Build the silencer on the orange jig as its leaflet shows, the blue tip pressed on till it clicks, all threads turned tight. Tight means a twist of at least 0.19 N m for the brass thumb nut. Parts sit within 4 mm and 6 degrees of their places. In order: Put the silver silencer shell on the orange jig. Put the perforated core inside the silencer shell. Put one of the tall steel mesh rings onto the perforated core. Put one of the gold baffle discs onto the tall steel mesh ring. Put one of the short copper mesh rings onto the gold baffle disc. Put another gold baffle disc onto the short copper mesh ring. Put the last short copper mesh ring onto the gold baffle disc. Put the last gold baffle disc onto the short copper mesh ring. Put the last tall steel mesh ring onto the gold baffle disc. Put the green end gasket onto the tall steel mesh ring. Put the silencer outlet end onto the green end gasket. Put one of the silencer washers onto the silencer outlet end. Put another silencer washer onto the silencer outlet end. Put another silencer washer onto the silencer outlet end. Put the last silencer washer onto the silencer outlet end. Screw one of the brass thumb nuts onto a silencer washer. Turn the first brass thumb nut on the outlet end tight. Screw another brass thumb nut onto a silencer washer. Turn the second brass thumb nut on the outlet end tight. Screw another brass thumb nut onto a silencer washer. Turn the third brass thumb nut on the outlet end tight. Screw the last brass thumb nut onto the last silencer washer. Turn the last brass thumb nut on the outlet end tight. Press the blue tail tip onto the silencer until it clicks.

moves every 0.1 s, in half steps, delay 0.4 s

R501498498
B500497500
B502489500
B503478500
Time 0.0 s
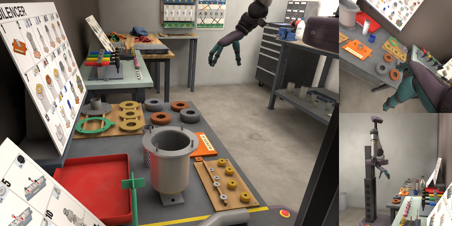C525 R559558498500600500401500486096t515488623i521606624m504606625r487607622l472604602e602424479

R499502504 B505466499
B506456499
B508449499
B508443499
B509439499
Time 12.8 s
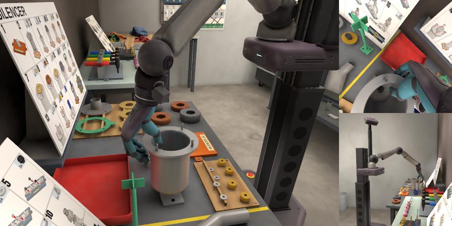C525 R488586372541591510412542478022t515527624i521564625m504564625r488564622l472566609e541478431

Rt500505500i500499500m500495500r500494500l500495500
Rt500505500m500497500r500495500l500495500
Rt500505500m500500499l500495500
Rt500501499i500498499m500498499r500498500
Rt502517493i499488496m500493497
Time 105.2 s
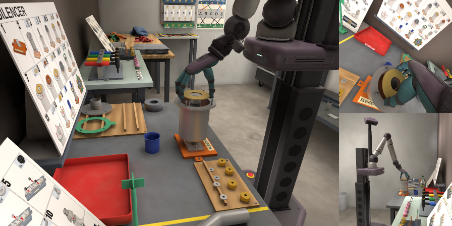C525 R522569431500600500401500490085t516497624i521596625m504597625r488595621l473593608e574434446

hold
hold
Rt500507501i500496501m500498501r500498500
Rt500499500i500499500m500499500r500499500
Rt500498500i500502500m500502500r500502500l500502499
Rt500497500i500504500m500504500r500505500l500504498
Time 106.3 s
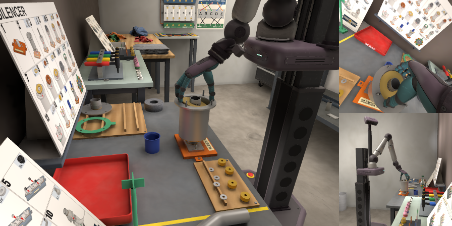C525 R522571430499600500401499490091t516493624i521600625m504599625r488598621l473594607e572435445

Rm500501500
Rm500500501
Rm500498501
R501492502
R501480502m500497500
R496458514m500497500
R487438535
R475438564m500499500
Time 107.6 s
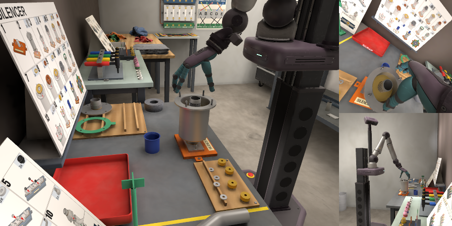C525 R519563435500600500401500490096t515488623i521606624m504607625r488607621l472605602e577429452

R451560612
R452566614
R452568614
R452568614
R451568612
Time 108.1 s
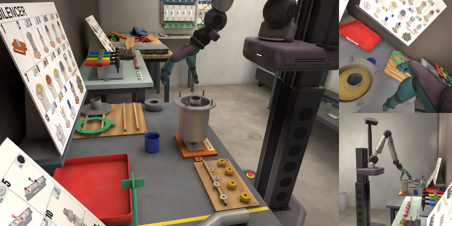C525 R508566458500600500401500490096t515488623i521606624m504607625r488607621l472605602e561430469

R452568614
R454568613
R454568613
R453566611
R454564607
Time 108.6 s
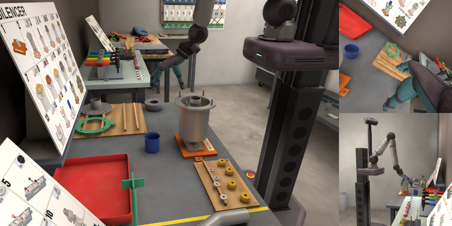C525 R498580481500600500401500490096t515488623i521606624m504607625r488607621l472605602e541442489

R458556593
R469544573
R480528547
hold
R496504509
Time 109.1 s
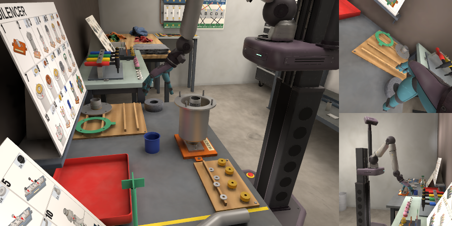C525 R487595504500600500401500489096t515488623i521606624m504607625r488607621l472605602e532457510

hold
hold
hold
hold
hold
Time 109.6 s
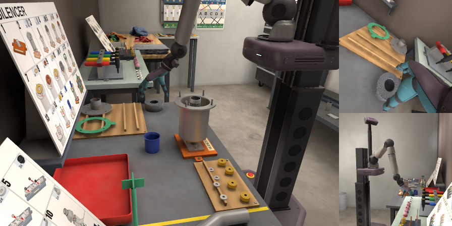C525 R483601514500600500401500490096t515488623i521606624m504607625r488607621l472605602e531464520

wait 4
R503498497
hold
hold
hold
R501512498
R503526497
R503542497
R503548497
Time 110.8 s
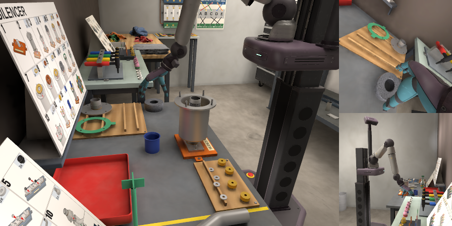C525 R483601514500600500401500490096t515488623i521606624m504607625r488607621l472605602e531464520

R503544497
R502534499
hold
hold
R502502499
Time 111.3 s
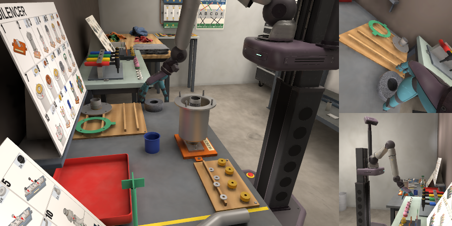C525 R483606513500600500401500490096t515488623i521606624m504607625r488607621l472605602e528469519

hold
hold
hold
Rt500505501i500495501m500495500r500494500l500496502
hold
Rt500508501i500493501m500495500r500495500
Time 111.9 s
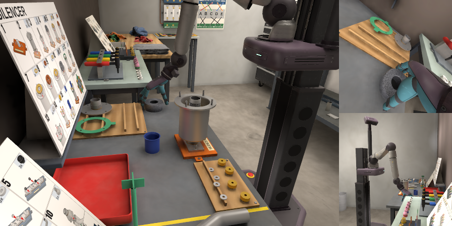C525 R483611513500600500401500490096t515488623i521606624m504607625r488607621l472605602e526473519

Rt500507500i500494500m500495500r500494500
Rt500506500i501500500m500495500r500494500
Rt500501500i500502500m500495500r500494500l500504498
Rt500510502i500495501m500499500
Rt500519502i500489502m500496501l500502499
Rt500528501i500486502m500494501r500497501
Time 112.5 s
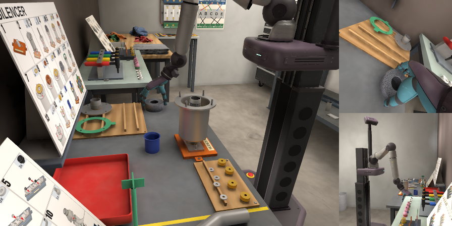C525 R483611513500600500401500490089t515496624i521598625m504600625r488600621l472601604e526473519

Rm500493500r500496501
Rt500525500i499487501
Rr501496500
hold
Rt499524500
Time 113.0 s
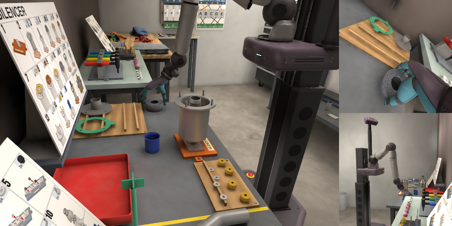C525 R483611513500600500401500490085t516498625i521597626m504600626r487596622l472604602e526473519

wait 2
R502484499
R502466499
R507436488
R514416471
R526404445
R538408422
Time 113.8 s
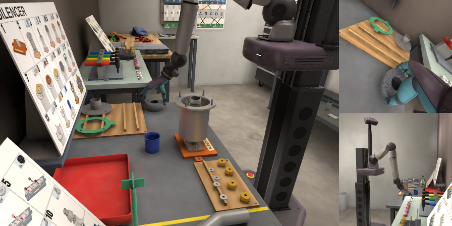C525 R483610513500600500401500490085t516499625i521597625m504600625r487596621l472604602e526473519

R546414407
R548418401
R548418399
R548418399
R548420401
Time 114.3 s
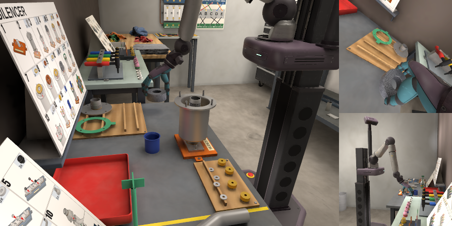C525 R487594504500600500401500490085t515499625i521597625m504600625r487596621l472604602e532458512

R548420401
R548420401
R548420401
R550420400
R550424398
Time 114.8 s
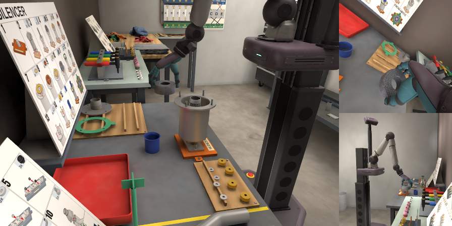C525 R497577483500600500401500490085t515499625i521597625m504600625r487596621l472604602e542441492

R551432396
R550442394e610472433
R553456389e595482439
R556472384e578492444
R556496386e553506439
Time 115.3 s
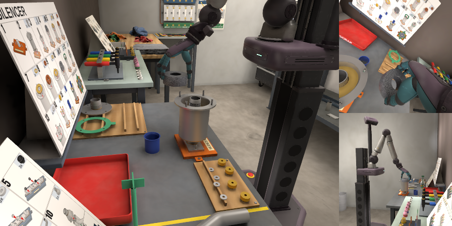C525 R507561462500600500401500490085t515499625i521597625m504600625r487596621l472604602e563428475

R553516395e529516435
R539532426e504522443
R523534458
R512526484
R505514496t498523500m501492500
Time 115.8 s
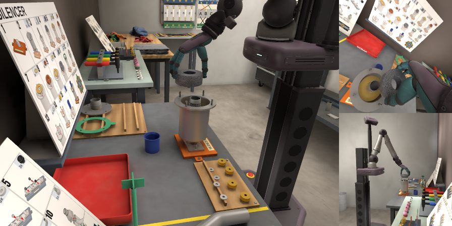C525 R518555438500600500401500489085t515499625i521597625m504600625r487596621l472604602e581424461

hold
hold
R501498502
hold
Rt501524501
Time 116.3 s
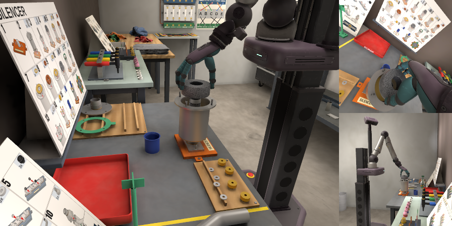C525 R522560430500600500401500490085t515499624i521597625m504599625r488596621l472604602e580428453

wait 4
R502498506
hold
R502498506
hold
hold
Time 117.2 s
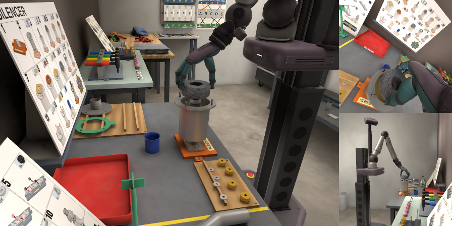C525 R522560430500600500401500490085t515498625i521597625m504599625r488596621l472604602e580428453

R501506502
R501514502
R501522502
R500524500
R502530501
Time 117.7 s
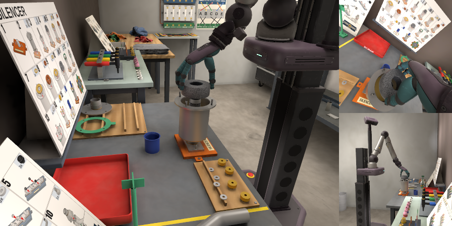C525 R522560431500600500401500490085t515498625i521597625m504599625r488596621l472604602e580428453

R502534501
R502536501
R501530502t502524501m500493501
R502520501
hold
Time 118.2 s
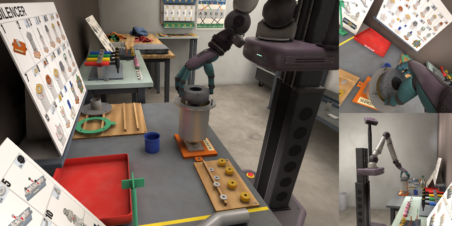C525 R522566431500600500401500490085t515498625i521597626m504599625r488596621l472604602e575431451

hold
hold
Rt499518500i499490501m500494500
Rt500506500i500497500m500498500r500499500
R501500504t500499500i500501500m500501500r500501500
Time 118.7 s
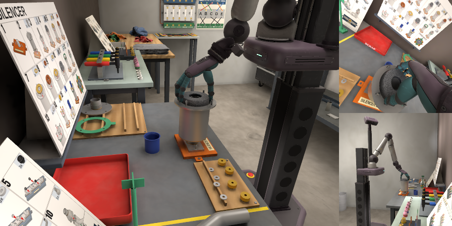C525 R522571430500600500401500490085t516498625i521597625m504599626r488596621l472604602e569434448

Rt500497500i500503500m500503500r500504500
Rt500496500i500504500m500505500r500505500
Rt499492499i500507499m500507500r500508500
R501500502m500506500r500507500
Rm500505500r500505500l500501500
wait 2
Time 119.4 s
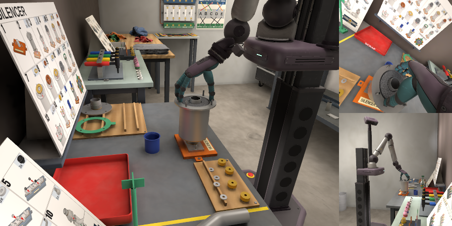C525 R522571431500600500401500490092t516495624i521601625m504602625r487599621l472604602e569434448

hold
Rm500499500
hold
hold
Rm501498500
hold
hold
Rm500498500
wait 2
Rm500499501
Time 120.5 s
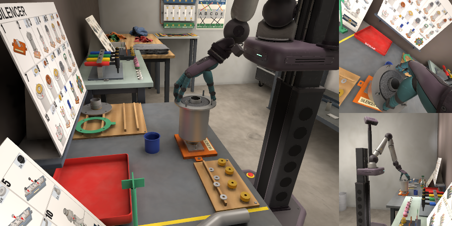C525 R522571431500600500401500490096t515488623i521606624m505607625r487607621l472603603e569434448

hold
Rm499499501
hold
hold
hold
hold
hold
hold
hold
hold
hold
hold
Rm499499500
hold
hold
Rm500499500
hold
hold
Rm500499500
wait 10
Rm501499500
hold
R502498501
R501488502m500500501
R501476502
R501466504
R503464503
R502472501m500500499
hold
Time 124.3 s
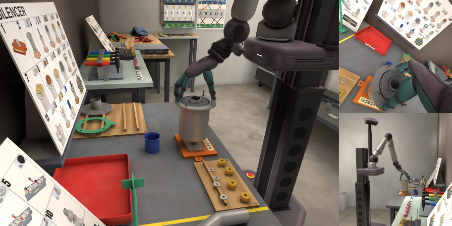C525 R521570431500600500401500490096t515488623i521606624m504606625r487607621l472603603e570434448

hold
hold
hold
Rm500499500
Ri498500500m499484499r500491501l500499500
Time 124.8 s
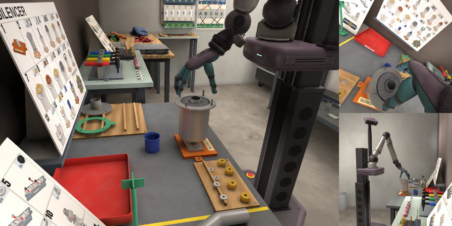C525 R522565431500600500401500490096t515488623i521606624m504606625r487607621l472603603e575430451

Ri496500500m500453485r500462497l501480506
Ri495500500m501446466r502438471l505450498
Ri496500500m502460454r503446452l507439470
Rm502483465r502474451l505460452
Rm501495483r501496472l502487463
Rl500502485
Rr500500498l501500497
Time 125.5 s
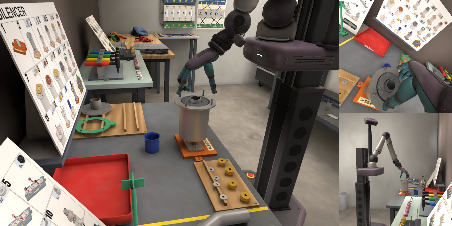C525 R522565430500600500401500490081t515488623i518606624m504561610r487566616l474579609e576430451

Rm500500499r500500499l501500498
Rl500500498
Rl500501497
Rl500500498
R493494506t500511501i500484500
R482488511i500483499
R457480523t500513500i500485495
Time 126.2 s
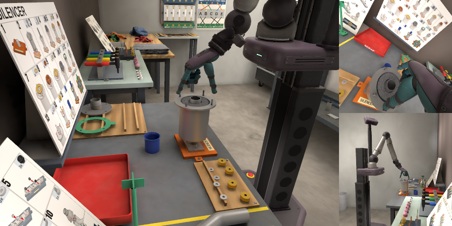C525 R522565430500600500401500490072t515488623i515606624m506544574r490540566l479539561e576430451

R425476534500498500500t499510496i500487484
R395478547500496500500t500512490i500495492
R378484554t500512484i500497492
R374500560500496500500t501508493i500499499
R373522558t500504503i501491495m500500498r500500498l500501498
R379546556500496500500t500499499i500499497m500499500r500499500l501500500
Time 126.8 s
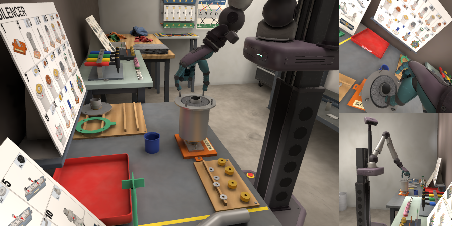C525 R515562433500600500401500489045t515503623i515583618m506544574r490540566l479539560e574430453

R386566552t499501497i500499500m500499500r500500501
R394580550t500500493i500504500m500500501r500500501l500500501
R397588547499498502500
R399590546499498502500
R399592546499496502500
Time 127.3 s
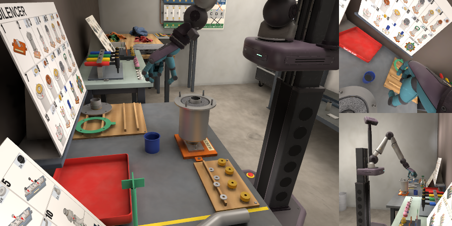C525 R489564444501600500401501487029t516515615i516575609m506544573r490540565l479539559e556435462

R399592546
R399592546
R401590545499498502500
R405588544
R417576539500498500500
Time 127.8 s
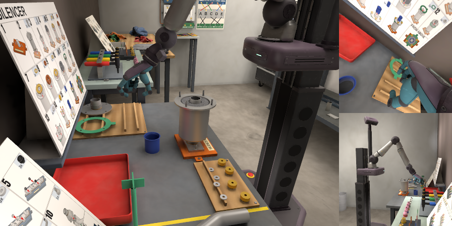C525 R467582453501600500401501484031t516515608i516579609m506543574r490540566l478539560e533452473

R436558529500498500500
R459536518
hold
R495506504
hold
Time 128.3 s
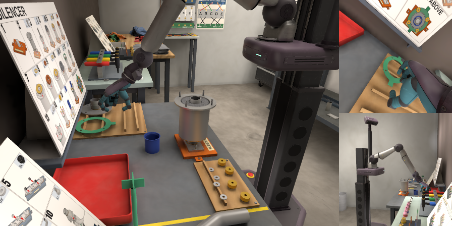C525 R446601462501600500401501483031t516515608i516579609m506543574r490540566l478539560e519475482

hold
hold
hold
hold
hold
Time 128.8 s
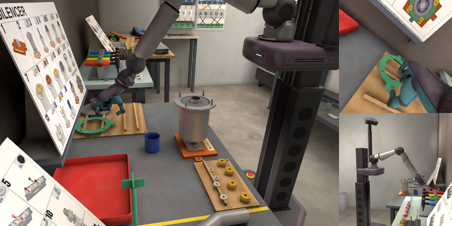C525 R441606464501600500402501482031t516515608i516579609m506543574r490540566l478539560e517482484

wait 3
R500498500
R501498498
hold
R502498499
hold
hold
R501506502501498502500
R501518502
R503532503500498500500
R502540501
R502536501
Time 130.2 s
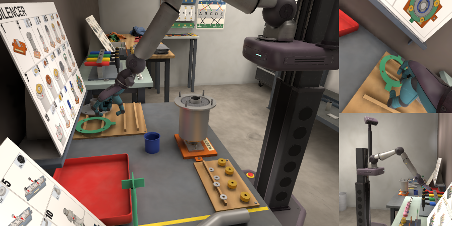C525 R441606464500600500402500482031t516515608i516579609m506543574r490540566l478539560e517482483

R502530501
R501520502
R502516501
R500508500
hold
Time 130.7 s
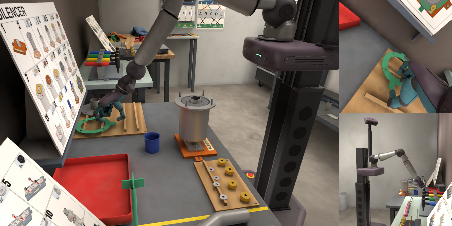C525 R441613464500600500402500481031t516515608i516579609m506543574r490540566l478539560e516487484

hold
Ri499500500
Ri499501500
hold
R504502501t500504498i500495500
hold
